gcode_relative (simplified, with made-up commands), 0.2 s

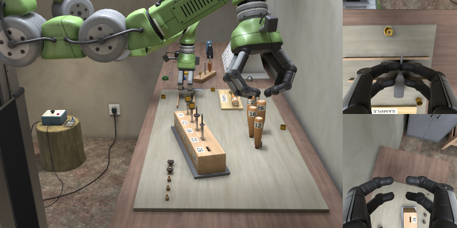R 592 -268 272, 11 -41 -91, -96 -26 0, 23, tips 18 -19 130, 18 19 131, -18 19 131, -18 -20 131. L 418 476 37, -6 0 -100, 3 100 0, 0, tips 18 10 130, 18 -6 131, -18 -17 130, -18 17 131. Base. Camera 472 -993 535, -7 92 -38, 100 6 -3

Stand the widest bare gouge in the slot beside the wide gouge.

T1 G91 G1 X0.0 Y0.0 Z0.0 A0.0 B0.0 C0.0 S22.3
T2 G91 G1 X0.7 Y-3.1 Z1.5 A0.0 B-0.2 C-0.2 S0.0
